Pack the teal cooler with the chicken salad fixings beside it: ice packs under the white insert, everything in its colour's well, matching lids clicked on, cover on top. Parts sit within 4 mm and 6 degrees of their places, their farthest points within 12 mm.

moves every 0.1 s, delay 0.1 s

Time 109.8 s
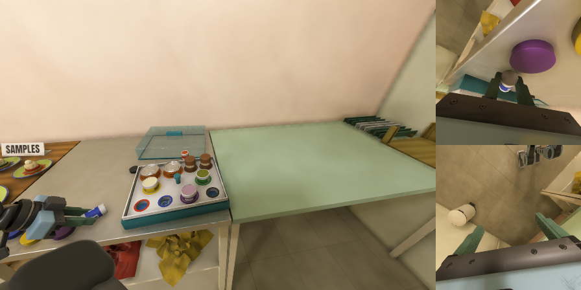C532 R607534231500600501413500549110e607498155 L404613324544577546428500569031e359557225 E530532

L501494500500500500497
L501483500500499500497
L504474500497498501497
L508471501491496503497e495482515
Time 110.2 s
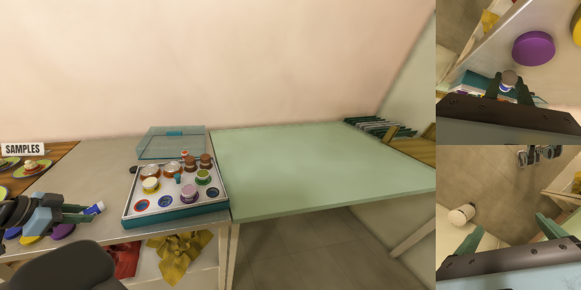C532 R607534231500600501413500549110e607498155 L404608324544577546427501568031e359556225 E530532

L512475502486494505497
L513481502484493506497
L514486502484493506500
L515489502485493505497
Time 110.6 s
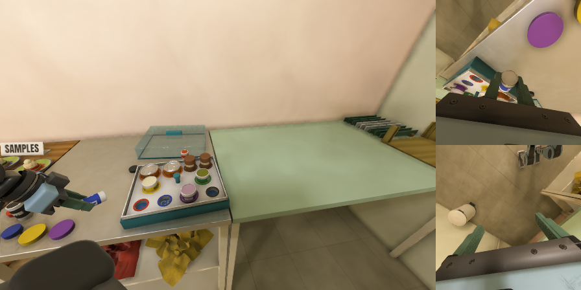C532 R607533231500600501413500549110e606497155 L409597325534588532421508561031e357546235 E530532

L517490502484493505497
L517491502484493505500
L518492503484493506500e504500549
L519493503484493506500
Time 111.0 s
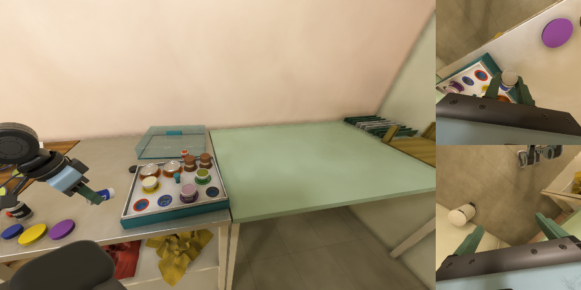C532 R607533231500600501413500549110e606497155 L417593325524596513414515549031e356540254 E530532

L520494502484493505500
L520495502484493505500
L519495502484493506500
L520495502484493506500
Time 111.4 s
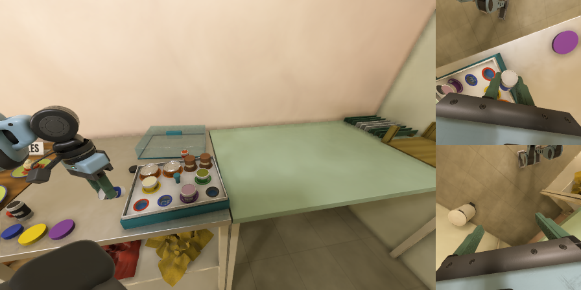C532 R607533231500600501413500549110e606497155 L425590326516598491408518536031e360542275 E530532

L521496503484493505500
L521496503484493505500
L520496502484493506500
L521496502484493506500
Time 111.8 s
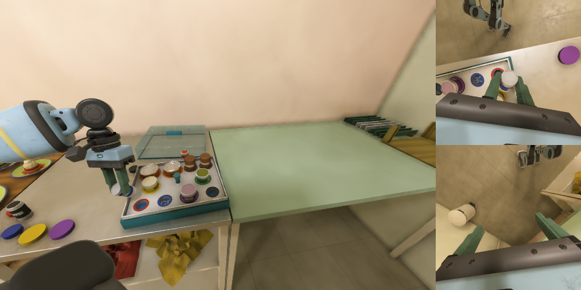C532 R607533231500600501413500549110e606497155 L434588327510594469404517521031e369547293 E530532

L521496503484493505500
L521497503484493505500
L522498503484493506500
L522498503484493506500e526506523
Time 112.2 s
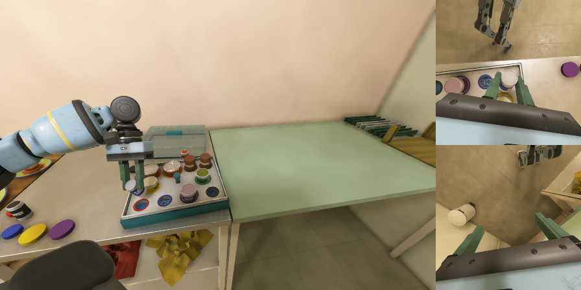C532 R607533231500600501413500549110e606497155 L444587329506585447401512507031e380553307 E530532

L522499503485493505500e524498520
L522499503485493505500e523495518
L522504503486494504500e522497516
L524512505489495503500e525504516
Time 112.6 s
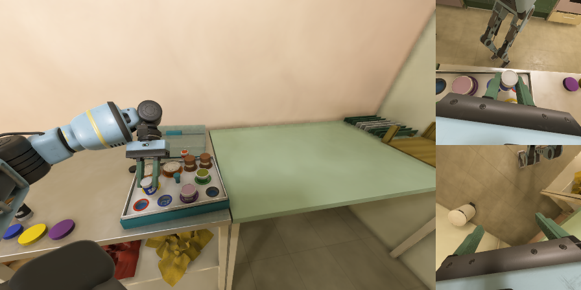C532 R607533231500600501413500549110e606497155 L454587330506569428400503494031e393553318 E530532

L520515504493497502500
L511512502
L503507501500499500497
L500503500500500500497
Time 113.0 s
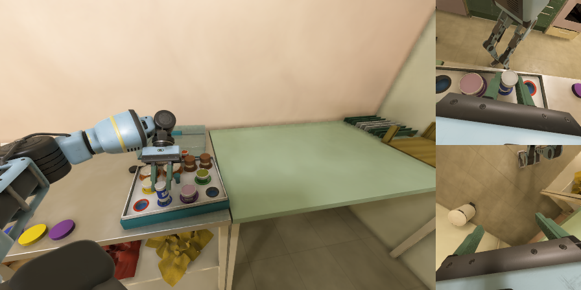C532 R607533231500600501413500549110e606498155 L460592331507564424400501491031e399556321 E530532

L499501500500500500497
L500500500500500500497
hold
hold
L500504500500500500497
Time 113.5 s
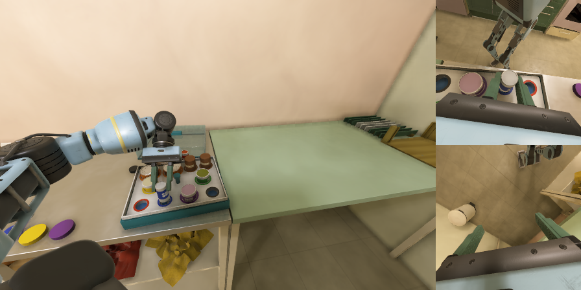C532 R607533231500600501413500549110e607498155 L460592331507564423400500491031e399556321 E530532

L500508500500500500497
L500510500500500500497
L500509500500500500497
L500509500500500500497
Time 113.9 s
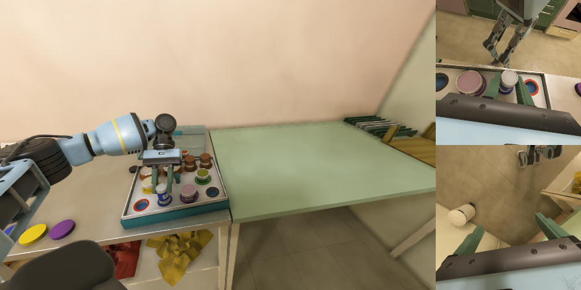C532 R607533231500600501413500549110e607498155 L460596331507564424400500491031e399558321 E530532

L500508500500500500497
L500505500500500500497
L500502500500500500497
L500500500
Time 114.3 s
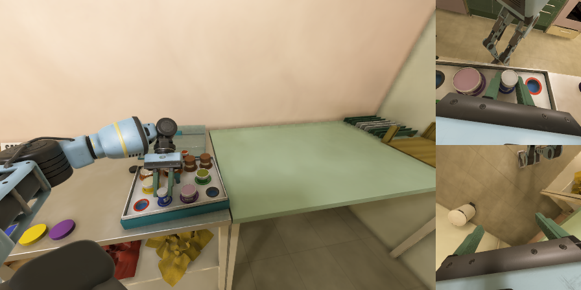C532 R607533231500600501413500549110e607498155 L460598331507564423400500491031e399559321 E530532

hold
L500500500500500500515
hold
hold
hold
